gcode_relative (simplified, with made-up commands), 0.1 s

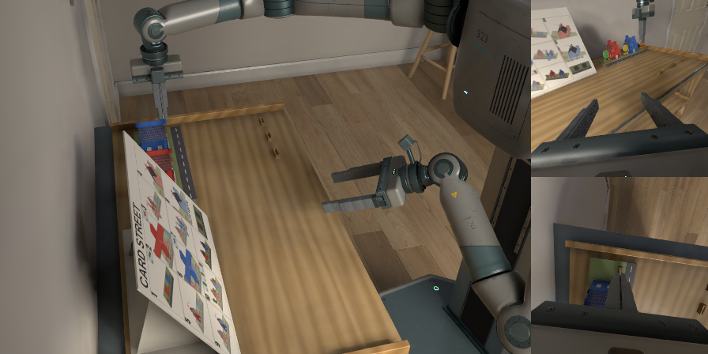R 680 -582 74, 0 0 -100, -98 17 0, 1. L 410 -117 69, 69 -59 -42, -64 -76 0, 100. Base. Camera 956 751 908, -31 -72 -62, -92 40 0

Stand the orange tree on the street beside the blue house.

T1 G91 G1 X-0.7 Y-0.4 Z-0.2 A0.1 B0.1 C0.0 S17.8
